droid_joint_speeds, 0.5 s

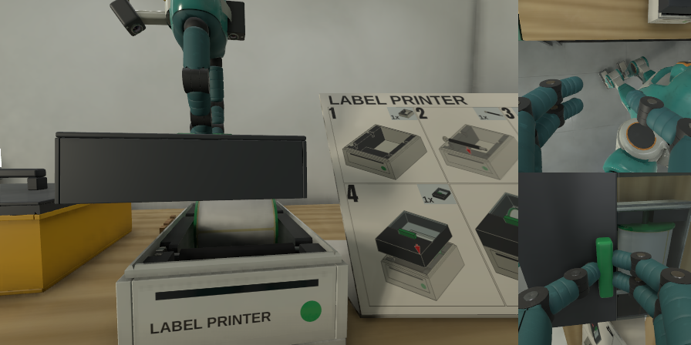R joints 151 68 -95 122 -60 83 -76, 389 -113 184, 2 -4 -100, 92 -39 3, 7, tips 0 -12 144, 12 13 146, -12 12 147. L joints 61 138 12 103 -22 102 -78, 292 269 405, 10 -27 -96, -47 -86 19, 41, tips 0 29 146, 12 -28 147, -12 -28 147. Torso joints 363. Base. Head -32 3. Camera 170 -48 152, 85 -52 -5, -52 -85 0

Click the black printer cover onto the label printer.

[-0.04, 0.15, 0.02, 0.27, -0.15, -0.01, 0.12, 1.00, 0.000, 0.000, 0.000, 0.000, 0.000, 0.000, 0.000, 0.000, 0.000, 0.00, 0.00, 0.00, 0.00, 0.00, 0.00, 0.00, 0.68, 0.000, 0.000, 0.000, 0.000, 0.000, 0.000, 0.000, 0.000, 0.000, 0.000, 0.000, 0.000, 0.000, 0.00, 0.00]
